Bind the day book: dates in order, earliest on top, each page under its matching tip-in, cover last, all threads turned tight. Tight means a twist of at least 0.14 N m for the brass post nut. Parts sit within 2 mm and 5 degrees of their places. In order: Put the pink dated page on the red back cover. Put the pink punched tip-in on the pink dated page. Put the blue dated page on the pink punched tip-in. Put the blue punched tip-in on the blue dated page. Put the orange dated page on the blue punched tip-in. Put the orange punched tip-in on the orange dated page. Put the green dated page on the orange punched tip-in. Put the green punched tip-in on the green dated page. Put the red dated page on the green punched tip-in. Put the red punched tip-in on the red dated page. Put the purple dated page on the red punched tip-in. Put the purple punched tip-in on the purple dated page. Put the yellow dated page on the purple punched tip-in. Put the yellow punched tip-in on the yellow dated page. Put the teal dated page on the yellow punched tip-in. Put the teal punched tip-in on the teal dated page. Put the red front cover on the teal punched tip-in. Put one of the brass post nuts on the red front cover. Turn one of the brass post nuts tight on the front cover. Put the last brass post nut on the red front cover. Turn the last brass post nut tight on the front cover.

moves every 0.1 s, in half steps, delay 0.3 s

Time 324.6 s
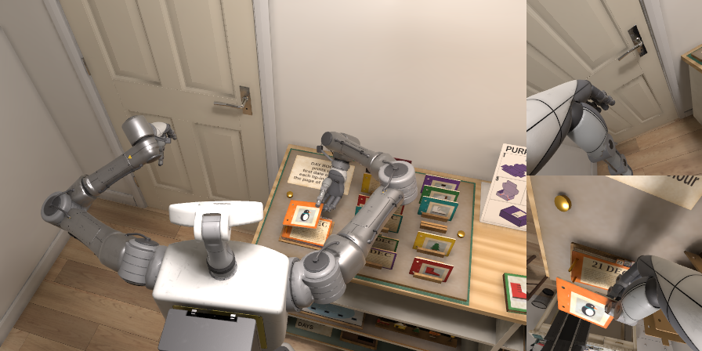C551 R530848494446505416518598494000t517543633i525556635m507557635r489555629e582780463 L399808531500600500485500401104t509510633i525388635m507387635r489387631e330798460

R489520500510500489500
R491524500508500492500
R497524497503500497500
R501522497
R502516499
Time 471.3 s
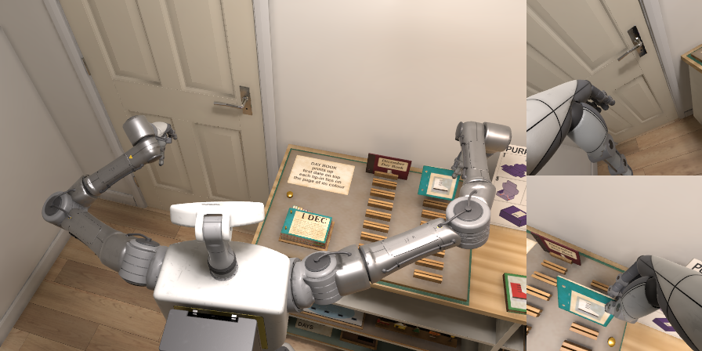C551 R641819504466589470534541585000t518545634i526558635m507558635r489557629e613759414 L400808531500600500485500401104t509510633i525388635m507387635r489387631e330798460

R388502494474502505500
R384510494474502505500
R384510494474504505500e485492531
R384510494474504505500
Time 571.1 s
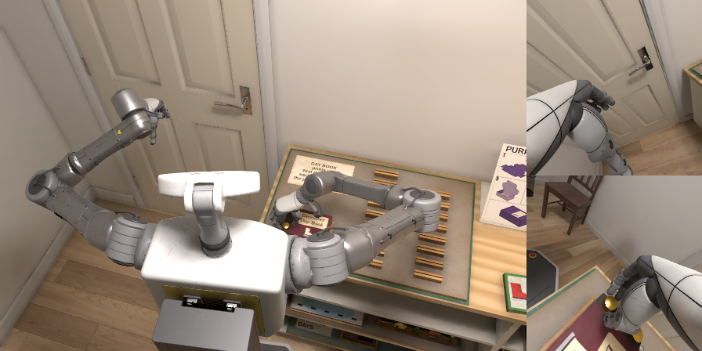C551 R501857482500600500400500499029t515528634i526574636m507574635r489543568e595784441 L399782531500600500485500401104t509510633i525388635m507387635r489387631e330771460

R496496500499384498500r500500501
R497496499499382498500
R498496496499384498500
R498496496501384497500
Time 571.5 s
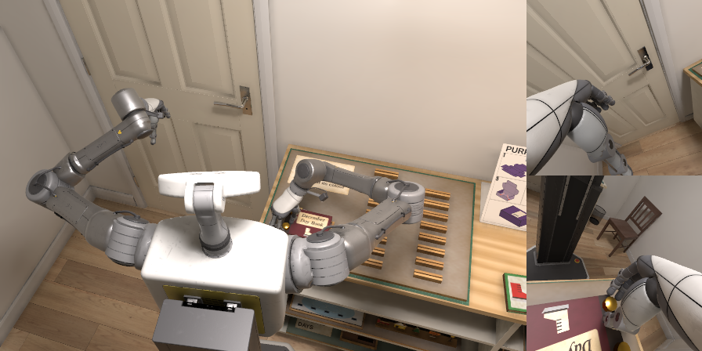C551 R500857482499600501415500447029t515528634i526573636m507574635r489543571e586786450 L400782531500600500485500401104t509510633i525388635m507387635r489387631e330771460

R498496496501384497500
R501498497501382497500
R501498497501382497500
R500498496501382497500e428454544
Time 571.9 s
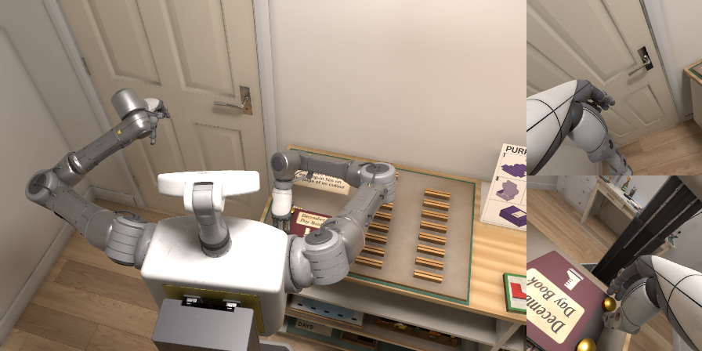C551 R500857482499600501492501400029t515528634i526573636m507574635r489543571e569783465 L399782531500600500485500401104t509510633i525388635m507387635r489387631e330771460

R500498496501384497500e431434543
R503498497501384497500
R505496496501384497500
R505498496501384497500
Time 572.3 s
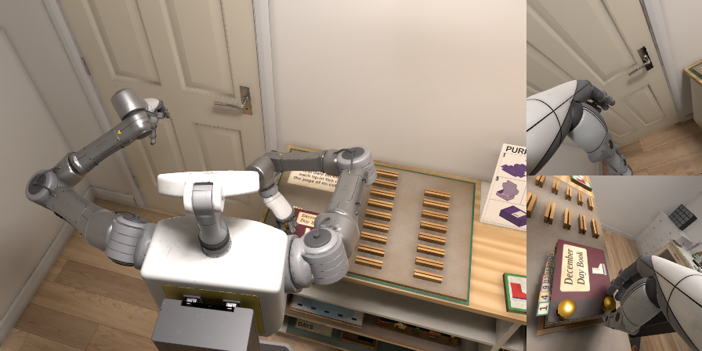C551 R499857481499600500569501428029t515528634i526573636m507574635r489543571e554775475 L399782531500600500485500401104t509510633i525388635m507387635r489387631e330771460

R504498498501384497500
R504498498501384497500
R503498497500386500500
R503496497500386500500e509448500
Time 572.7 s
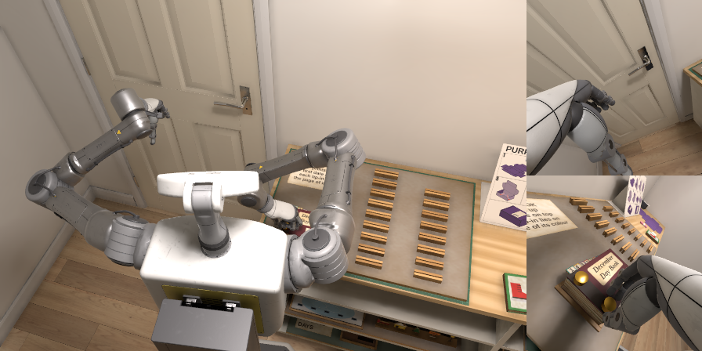C551 R500857481500600500600500503029t515528634i526573636m507574635r489543571e544763480 L399782531500600500485500401104t509510633i525388635m507387635r489387631e330771460

R504496498500386500500
R504498498500386500500
R504498498500386500500
R504498498500398500500
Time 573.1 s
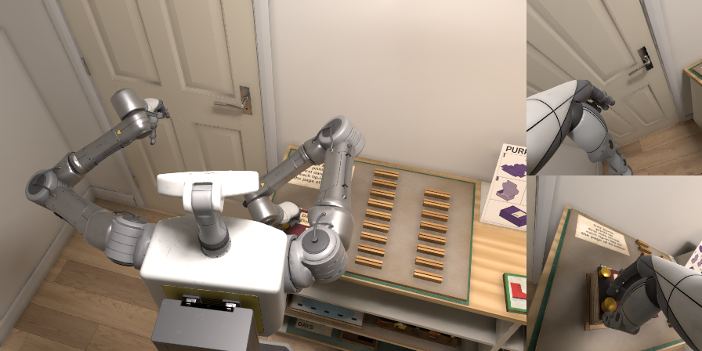C551 R500857481500600500564500577029t515528634i526573636m507574635r489543571e543752482 L399782531500600500485500401104t509510633i525388635m507387635r489387631e330771460

R504498498501414502500e543454484
R501498497501426502500e585488470
R502498499501446502500e609518459
R504498500501474502500e574522470
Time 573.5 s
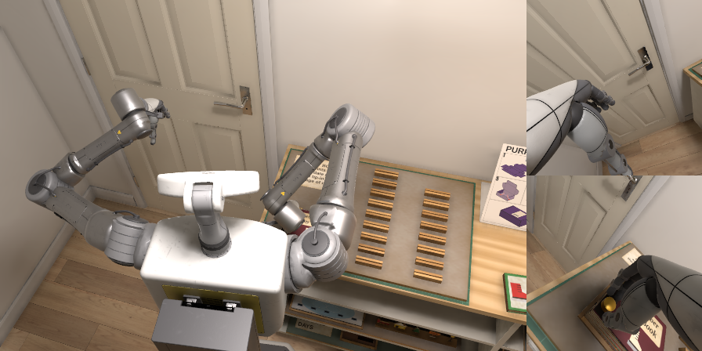C551 R501857481501600500500500600029t515528634i526573636m507574635r489543571e547739480 L399782531500600500485500401104t509510633i525388635m507387635r489387631e330771460

hold
hold
hold
hold
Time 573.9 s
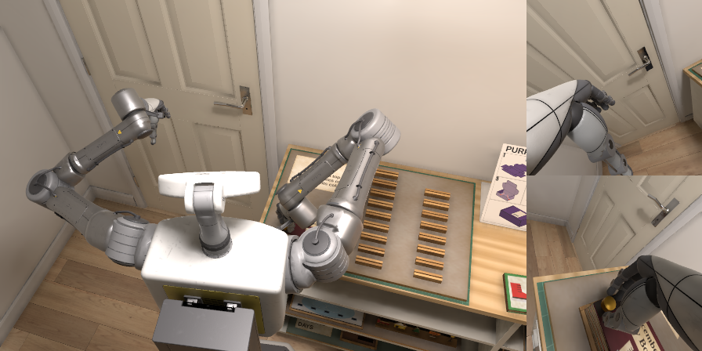C551 R501857481501600501461500592029t515528634i526573636m507574635r489543571e563739475 L400782531500600500485500401104t509510633i525388635m507387635r489387631e330772460

R504500498t500501501i500496500m500498500e511508495
R504502498t501504501i500493500m500495500e515514494
R504504498t501505500i500493499m500495500e517516493
R502504499t501506500m500495500e515514494
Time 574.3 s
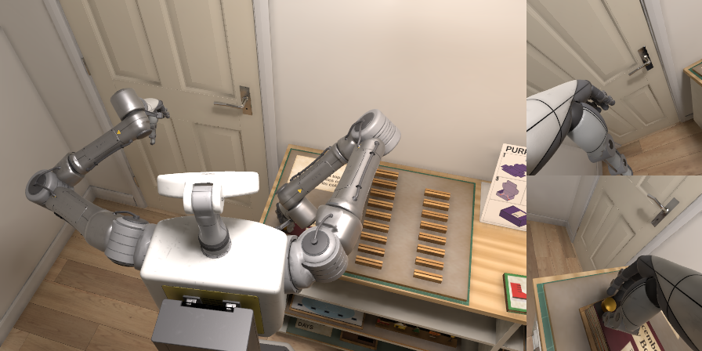C551 R500857482500600501462500592029t515528634i526573636m507574635r489543571e564740474 L399782531500600500485500401104t509510633i525388635m507387635r489387631e330772460

Rt500504499i499496499m500499499e511508495
Rt501510497i498494498m500498498r500500498
R501500497500510500500t501512496i498493498m500497498r500500497
R501498497500524500500t500507498i499495499m500499500r500500497
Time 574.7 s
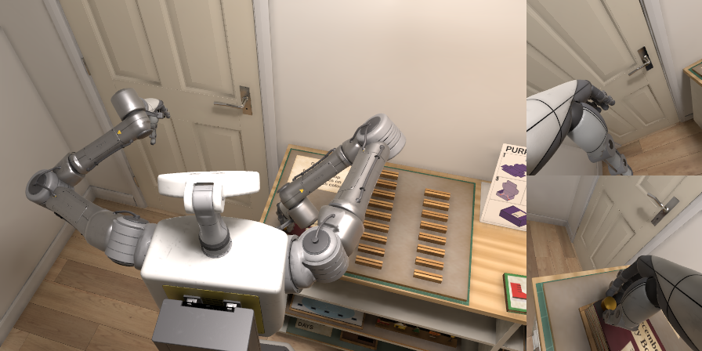C551 R501858482500600500462500592020t515532635i526568636m507568636r489543571e567742473 L399782531500600500485500401104t509510633i525388635m507387635r489387631e330772460

R501498497500544500500t500506498r500500497
R501500497500562500500t500508498i499494498m500499500r500500497
R501500497500584500500t500510497i499493498m500498499r500500497e459552520
R501500497500600500500t501512497i499492498m500497499r500500497
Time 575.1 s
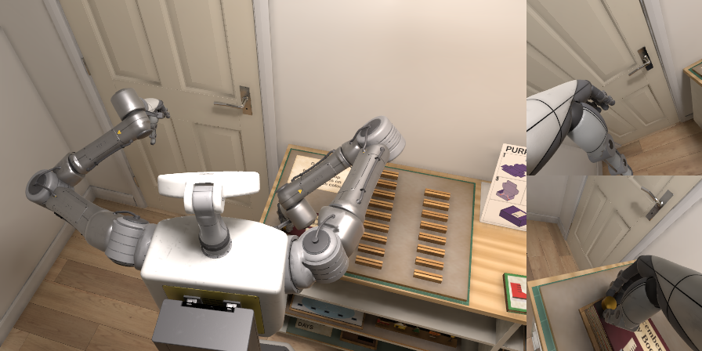C551 R501858482500600500473500596018t516533634i526568636m507567634r489543568e567745473 L399782531500600500485500401104t509510633i525388635m507387635r489387631e330772460

R498498496502610499500t501514496i499492498m500497499r500501497
R498500496502612499500t501515495i498491497m500497498r500501497
R498500496500612500500t501516495i498490497m500497498r500501497e449560509
R499500498500612500500t501515496r500501498e436516519
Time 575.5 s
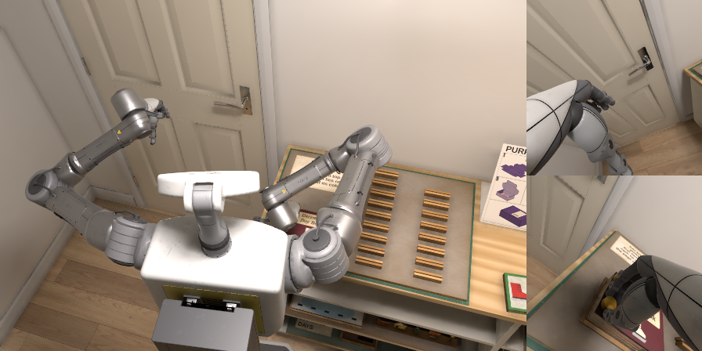C551 R501858481500600500534501594017t516533634i526568636m507566634r489543565e561755476 L399782531500600500485500401104t509510633i525388635m507387635r489387631e330771460

R499498498499612498500t500515495e440490522
R500498500499612498500t500515496r500502499e458492514
R500498500500612500500t500515496e478502505
R501498502500612500500t500515496
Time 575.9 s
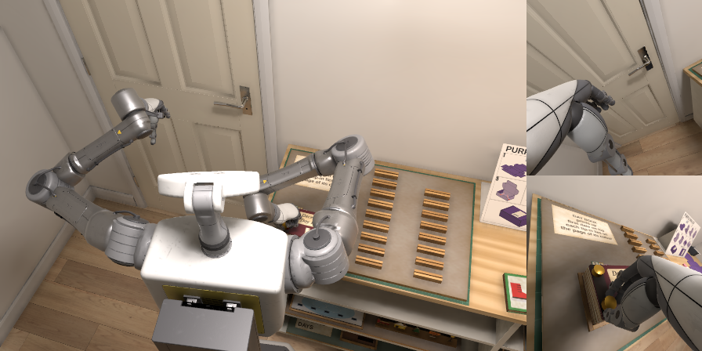C551 R500858481499600500587501550016t516534634i526568636m507565633r489545561e551767478 L399782531500600500485500401104t509510633i525388635m507387635r489387631e330772460

R503498501500612500500t500515495
R503498501501612502500t500515495
R503498501501612502500t500515495
R503498501501612502500t500515495
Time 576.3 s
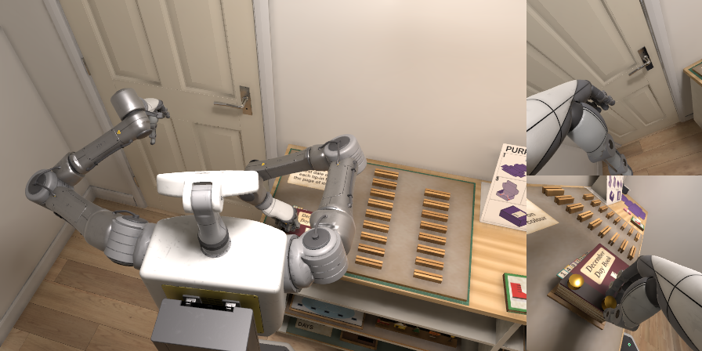C551 R499858481500600500593500463016t516534634i526568636m507565633r489547560e546768479 L399782531500600500485500401104t509510633i525388635m507387635r489387631e330771460

R504498500500612500500t500515495
R504498500500612500500t500515495
R505498502501612502500t500515495
R506498499503612501500t500515496m500498500e583534440
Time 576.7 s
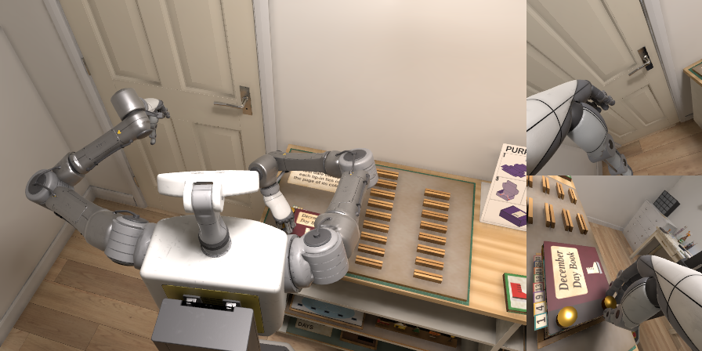C551 R499858481500600500547500412016t516534634i526568636m507565633r489547560e555777474 L399782531500600500485500401104t509510633i525388635m507387635r489387631e330771460

R506498499503612501500t500515496
R506498499501612502500t500515495
R506498498501614502500t500515495
R506498498501612502500t500514495m500497499
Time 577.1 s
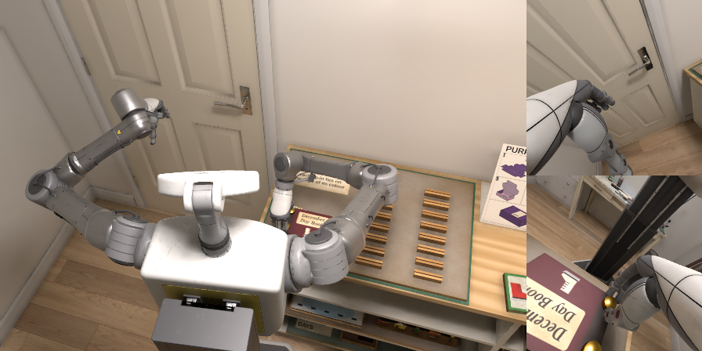C551 R500858482501600500461501408016t516534634i526568636m507565634r489547560e570783464 L399782531500600500485500401104t509510633i525388635m507387635r489387631e330771460

R506498498502612504500t500515496
R505498496503606503500t500514496
R502498495502568504500t499514496
R502498495502526504500t499514496
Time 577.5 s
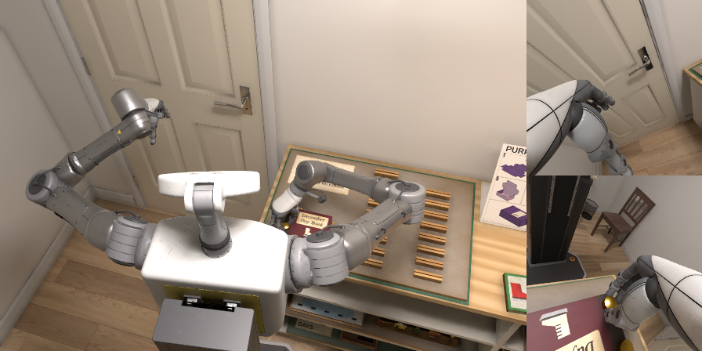C551 R500858482501600500407501464016t516534634i526568636m507565634r489547560e587786450 L399782531500600500485500401104t509510633i525388635m507387635r489387631e330772460

R501498497t499514495
Rt499514495
Rt499511497i498492497m500498499
Rt500504499i499497499m500499499
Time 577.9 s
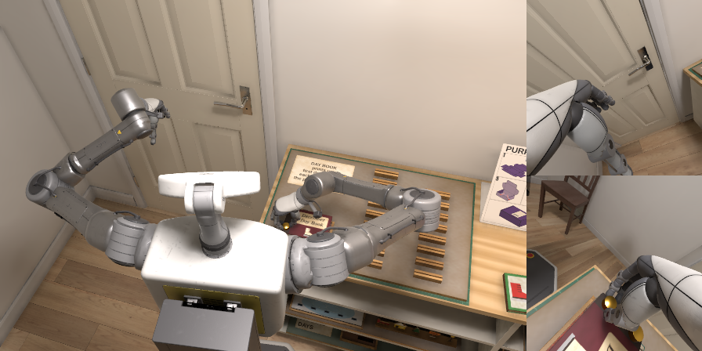C551 R501858482500600500400500504016t516534634i526568636m507566634r489547560e595784441 L399782531500600500485500401104t509510633i525388635m507387635r489387631e330772460

Rt500500501i500501500m500501500
Rt500499500
Ri500501500m500501500
R501498497t500499499m500501500
Rt500497500i500503500m500503500
Rt499495500i500505500m500506501r500499503
Ri500504500m500506501r500499506
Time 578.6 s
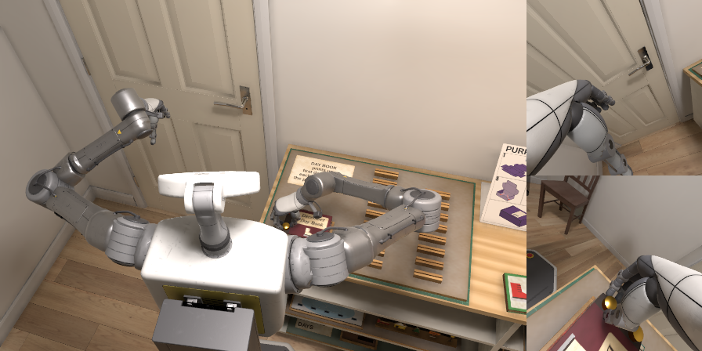C551 R501858482500600500400500504020t516532634i526570636m506567634r489547560e595784441 L399782531500600500485500401104t509510633i525388635m507387635r489387631e330772460

Rt500498500i499501499m500503500r500499506
R501498497499498498500m500501500r500499506
R499496498500486500500r500498505
R499494498500466500500
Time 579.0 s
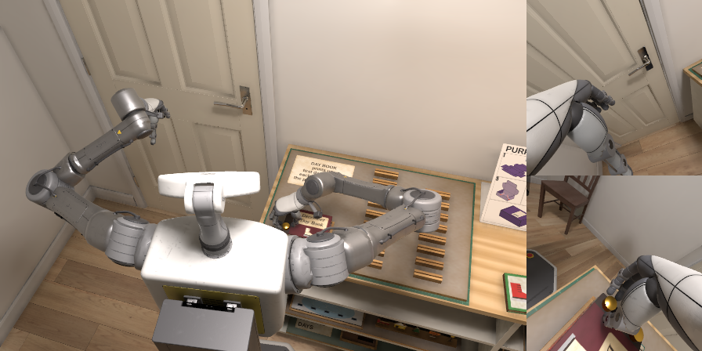C551 R501858482500600500400500504030t515528634i526574636m506573635r489546565e595784441 L399782531500600500485500401104t509510633i525388635m507387635r489387631e330772460

R499496498500432500500r500499502
R500496500501402497500
R497496499500386500500
R496496500499384498500
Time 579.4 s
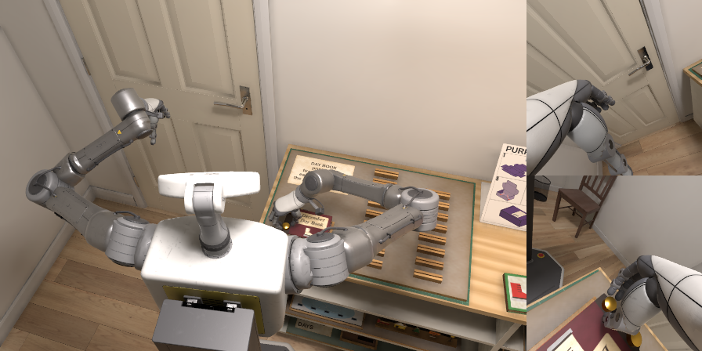C551 R501857482500600500401500487030t515528634i525574635m506574635r489544570e594784443 L399782531500600500485500401104t509510633i525388635m507387635r489387631e330772460

R497496497499384498500
R498496496499382498500
R500498496499382498500
R500498496501384497500
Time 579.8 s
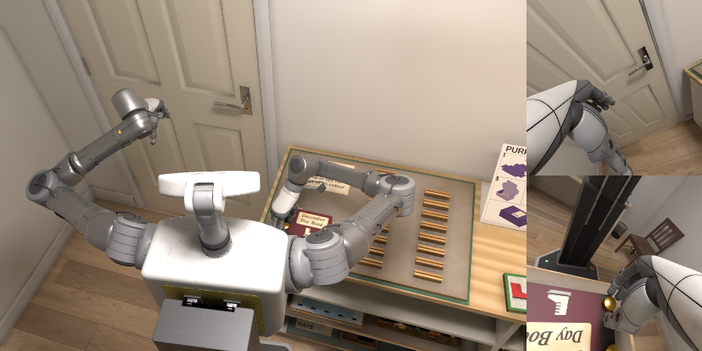C551 R500857482499600501440500420030t515528634i525574635m506574635r489543571e581785456 L399782531500600500485500401104t509510633i525388635m507387635r489387631e330772460

R500498496501384497500
R500498496501382497500
R501498497501384497500e429452542
R501498497503384497500e431432541
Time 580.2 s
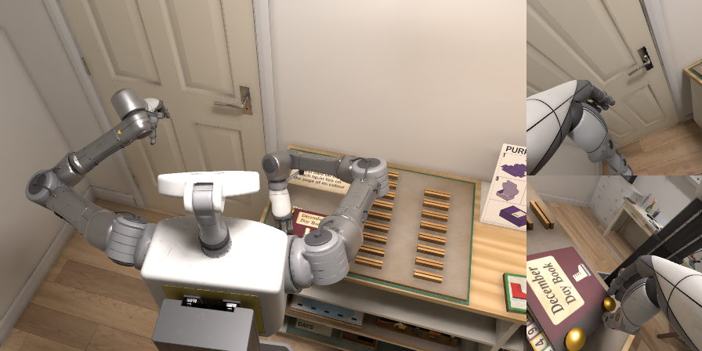C551 R500857482499600500509500400030t515528634i525574635m506574635r489543571e564781469 L399782531500600500485500401104t509510633i525388635m507387635r489387631e330772460

R503498497503384497500
R505498496501384497500
R505498496499384498500
R505498496501382497500
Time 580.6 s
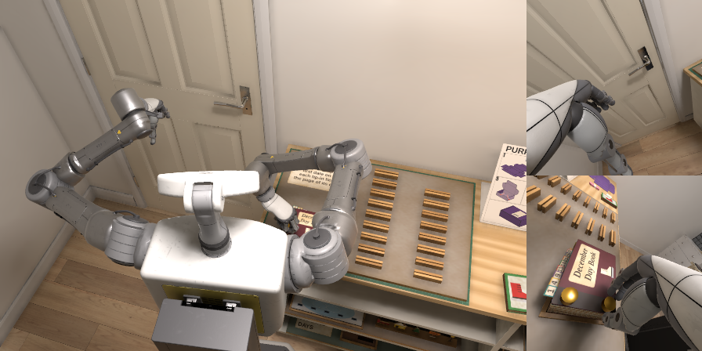C551 R499857482499600500586501449030t515528634i525574635m506574635r489543571e550770478 L399782531500600500485500401104t509510633i525388635m507387635r489387631e330771460

R503498497502384499500
R503498497500386500500
R504498498500386500500e512444502
R504498498500386500500
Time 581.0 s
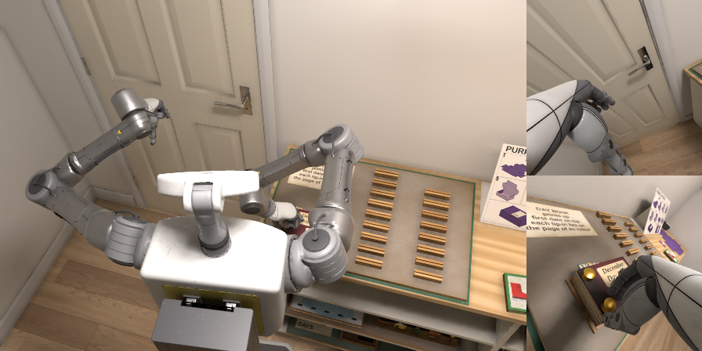C551 R500857481500600500595500530030t515528634i525574635m506574635r489543571e543759481 L399782531500600500485500401104t509510633i525388635m507387635r489387631e330771460

R504496498500386500500
R504496498502388499500
R504498498500402500500
R504498498500418500500e555464481
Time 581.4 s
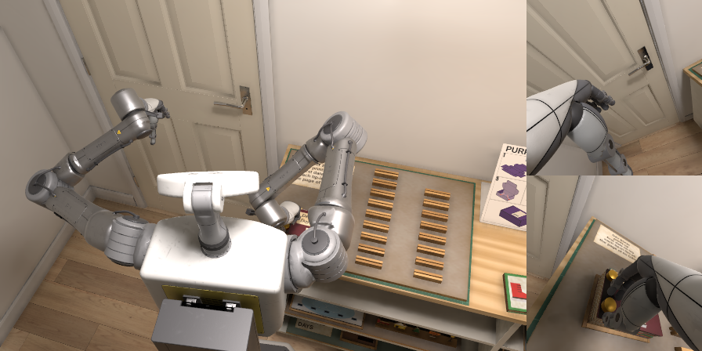C551 R500857481500600500542500591030t515528634i525574635m506574635r489543571e544747482 L399782531500600500485500401104t509510633i525388635m507387635r489387631e330771460

R501498497499430503500e608500462
R504498498501454502500e607522460
R507500501501480502500
hold
